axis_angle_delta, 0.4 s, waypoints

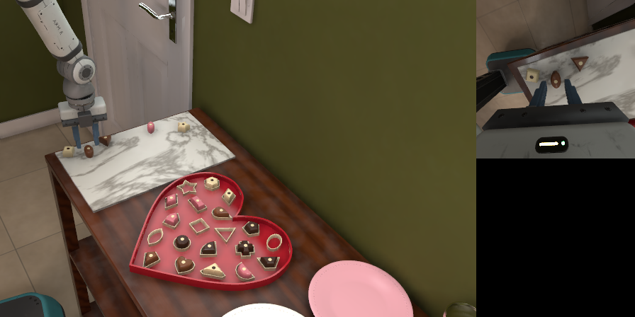R 415 162 832, 0 0 -100, 100 -4 0, 35. Base. Camera 270 -938 1657, 38 68 -63, 90 -43 8

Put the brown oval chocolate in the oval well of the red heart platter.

position: 0.0 0.1 -2.2; rotation: 0.10 -0.29 -0.95 0.8
base: 0.0 0.0 0.0
